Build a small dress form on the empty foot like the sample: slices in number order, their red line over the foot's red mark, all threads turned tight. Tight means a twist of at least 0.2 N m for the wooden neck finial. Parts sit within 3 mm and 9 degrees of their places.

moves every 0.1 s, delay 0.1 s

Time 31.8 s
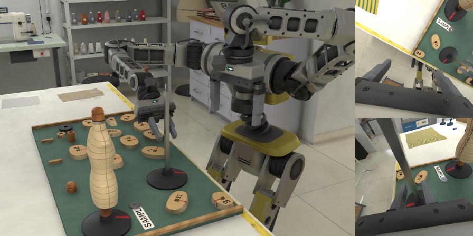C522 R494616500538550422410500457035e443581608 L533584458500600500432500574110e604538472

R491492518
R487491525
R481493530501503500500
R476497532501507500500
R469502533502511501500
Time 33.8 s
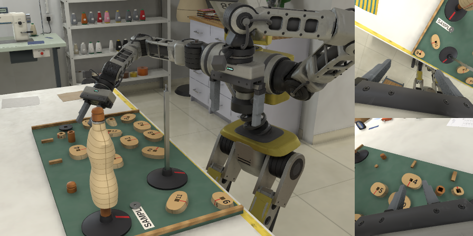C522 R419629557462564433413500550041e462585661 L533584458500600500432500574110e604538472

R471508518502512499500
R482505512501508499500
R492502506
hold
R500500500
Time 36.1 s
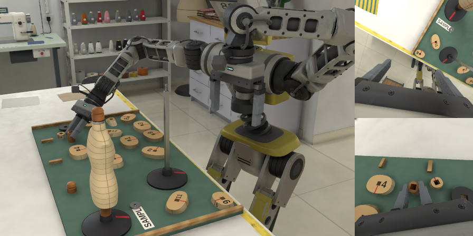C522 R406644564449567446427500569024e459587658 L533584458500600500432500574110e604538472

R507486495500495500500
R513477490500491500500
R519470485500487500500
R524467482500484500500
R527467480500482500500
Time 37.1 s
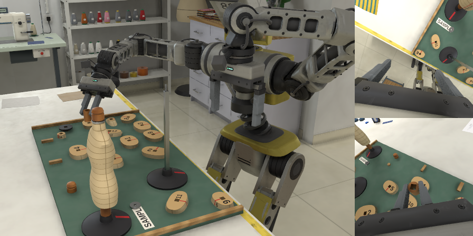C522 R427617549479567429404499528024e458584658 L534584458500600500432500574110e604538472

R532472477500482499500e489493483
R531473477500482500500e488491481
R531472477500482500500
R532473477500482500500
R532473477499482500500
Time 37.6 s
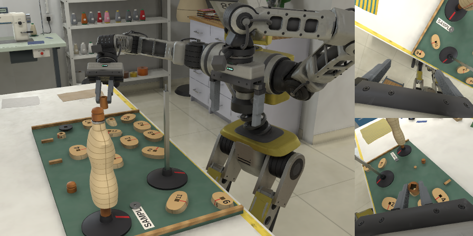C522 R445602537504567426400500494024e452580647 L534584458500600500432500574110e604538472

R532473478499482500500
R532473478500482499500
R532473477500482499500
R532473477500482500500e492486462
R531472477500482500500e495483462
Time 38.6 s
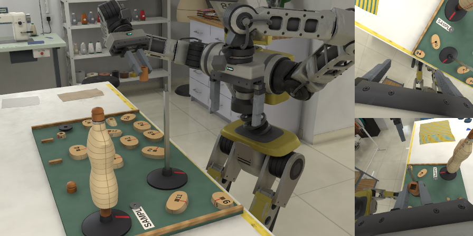C522 R480572513550567445426500432024e445567608 L533584458500600500432500574110e604538472

R506494496500497500500
R501498499
hold
hold
R507501493
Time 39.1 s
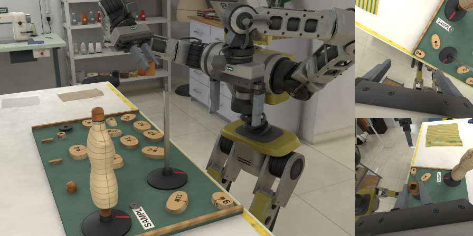C522 R483568511554567449431500428024e446565603 L533584459500600500432500574110e604538472

R515502485
R521503478
R523504476
R518508483
R509512492
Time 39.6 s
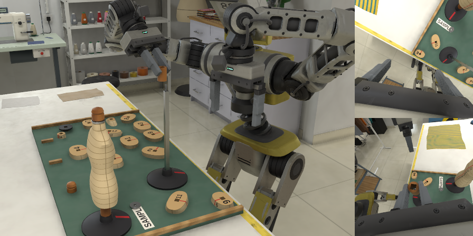C522 R493570502553567449431500428024e448563594 L534584458500600500432500574110e604538472

R503518497
R500524499
R500534500
R500544501e494520509
R500550501e495521507
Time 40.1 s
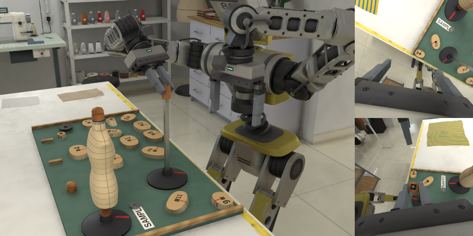C522 R494584500553567449431500428024e447569594 L534584458500600500432500574110e604538472

R500552500e496523505
R500553500e497523504
R499552500
R500552500
R500552500
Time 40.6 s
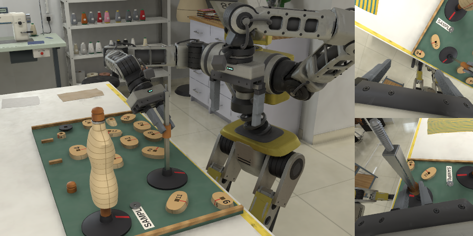C522 R494613500553567449431500428024e445582597 L533584459500600500432500574110e604538472

R500549500
R499544500500500500500
R500531501
R500516500
R500506500
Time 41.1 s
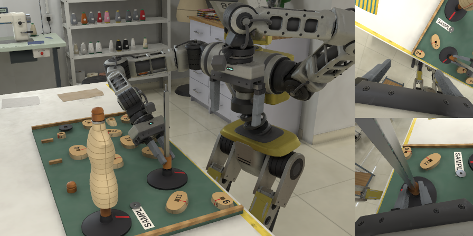C522 R494635501554567449431500428024e445594598 L533584458500600500432500574110e604538472

hold
hold
R500500500500500500516
hold
hold
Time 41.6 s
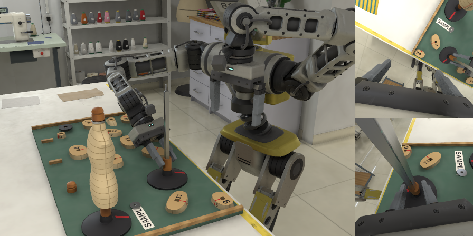C522 R494636501554567449431500428040e445595598 L533584458500600500432500574110e604538472

hold
R499499501
R496498504
R492495508
R485492515
R479489521500501500500
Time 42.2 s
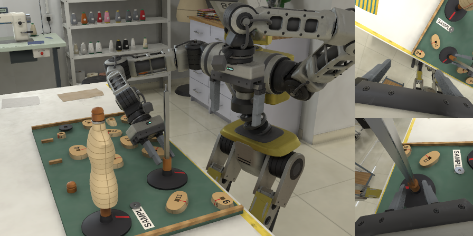C522 R492635503554567449431500428040e445594600 L533584458500600500432500574110e604538472

R473489526500504500500e497492533
R469491529500508500500e499492539
R466494531500513500500e502492545
R464497533500516499504e506494548
R463499534500518500500e509493547
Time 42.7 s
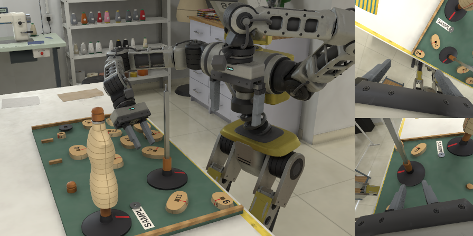C522 R475630518545567441420500439040e444591620 L533584458500600500432500574110e604538472

R463501533500519500505
R463501533500519500500
R462501534500518500504
R463503534501518500500
R463504533501519500505
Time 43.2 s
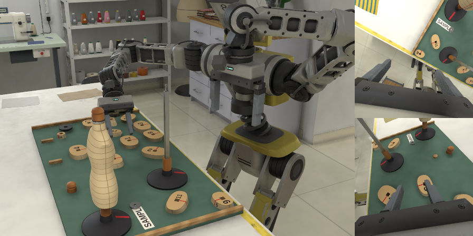C522 R454630537522567429404500471053e451588645 L533583459500600500432500574110e604539472

R463503533500519500500
R462503534500518500504
R462504534500518500500
R462504533500519500503
R463504533500519500500
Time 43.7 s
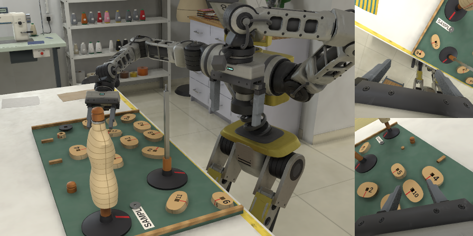C522 R435632553498567426400500502062e461586661 L533584458500600500432500574110e604539472

R463504534500519500500
R462504535500519500500
R462504534501519500500
R463504534501519500500
R463504534500518500500
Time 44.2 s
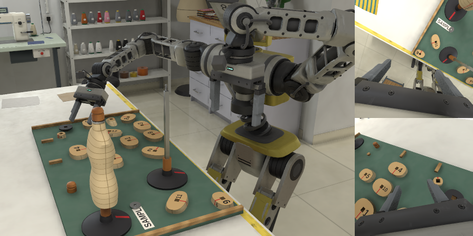C522 R412634573470567432409500541065e468584668 L533584458500600500432500574110e604539472

R464504533500518501500
R467503531500517501500
R476502523500513500500
R484501515500508500500
R492501507
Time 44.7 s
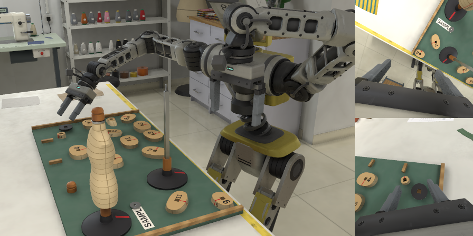C522 R395636588451567444425500566065e471583670 L533584459500600500432500574110e604539472

R498500502500501500500
R500500500
hold
R500501499
R500507498500501500500
R500515498500502500500
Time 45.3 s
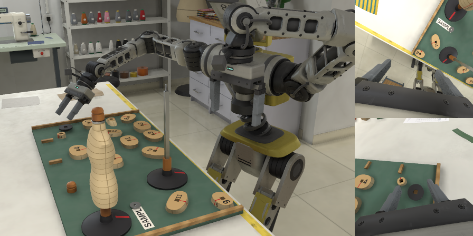C522 R394636590450567445426500567065e470583670 L533584458500600500432500574110e604539472

R501521498
R501522499500501500500
R500518500
R500512500
R500506500
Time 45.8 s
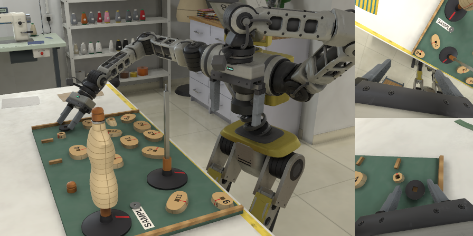C522 R394646589449567446427500569065e468584668 L533584458500600500432500574110e604539472

hold
hold
R500500500500500500460
R500500500500500500460
R500500500500500500460
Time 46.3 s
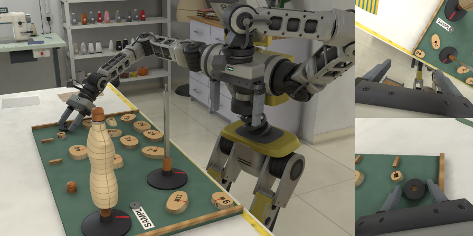C522 R394647589449567446427500569051e468584668 L533584458500600500432500574110e604539472

R500500500500500500490
R501499500500500500490
R504493497500499500490
R508486492500496500500
R516476484500491500500
R524468478500486500500
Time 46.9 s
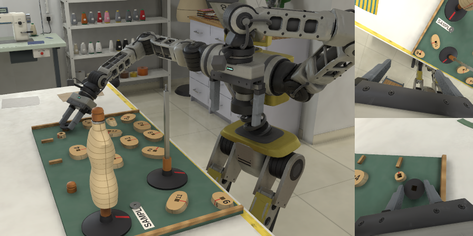C522 R395645588450567445426500568049e468584668 L533584459500600500432500574110e604539472

R529465473500483500500
R532466470500482500500
R534468468500482500500
R535469467500482500500
R535470467500481500500
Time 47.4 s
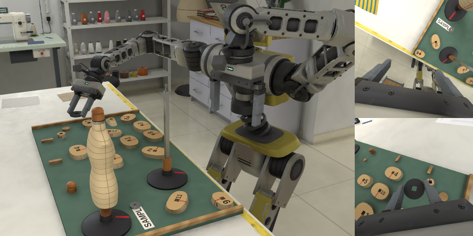C522 R412627573469567433409500541049e469583669 L533584458500600500432500574110e604539472

R535471467500481500500
R536472467499482500500
R536473467499482500500
R536473467500482499500
R536473467500482499500e478499473 Le500500500
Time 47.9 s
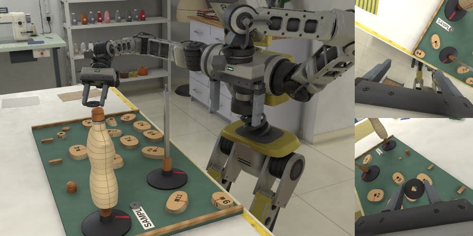C522 R432611555494567426400499507049e462584662 L533584459500600500432500574110e604539472

R537474467500482500500
R536473467500482500500
R536474467500482500500
R536474468499482500500
R536474468499482500500
